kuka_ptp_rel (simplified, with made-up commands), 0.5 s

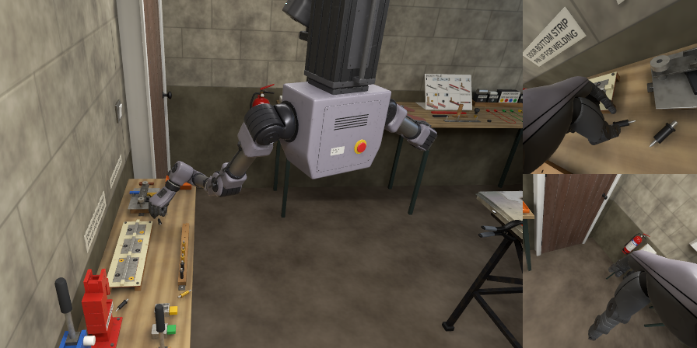R joints 2 62 133 47 -81 37, 454 -396 1216, 0 0 -100, 100 0 0, 96, tips 15 -12 123, 26 105 124, 5 106 125, -16 106 122, -40 102 103. L joints 28 6 45 -32 -79 107, 525 440 892, 5 0 -100, 19 -98 1, 10, tips 15 -29 124, 22 -65 126, 5 -44 74, -11 -40 66, -27 -38 59. Torso joints 792. Base. Camera -965 788 1892, 77 -43 -46, -46 -88 5

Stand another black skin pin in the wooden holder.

R: PTP_REL {A1 -0.02, A2 0.06, A3 0.00, A4 0.02, A5 0.04, A6 0.03}
L: PTP_REL {A1 0.99, A2 -0.12, A3 -4.33, A4 -0.43, A5 3.00, A6 2.04}
L: GRIP(8.1)
L: SET_thumb({thumb_x 0.1, thumb_y -1.4, thumb_z 0.0})
L: SET_index({index_x -0.4, index_y 3.5, index_z -1.0})
